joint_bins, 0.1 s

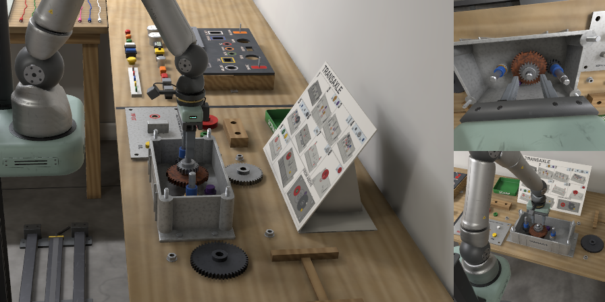R joints 10 18 -14 129 8 34 -32, 390 -152 125, 0 0 -100, -1 100 0, 45. Torso joints 576. Camera 173 -1766 957, 17 87 -46, 99 -16 6

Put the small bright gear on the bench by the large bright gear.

129 131 129 129 130 124 126 104 128
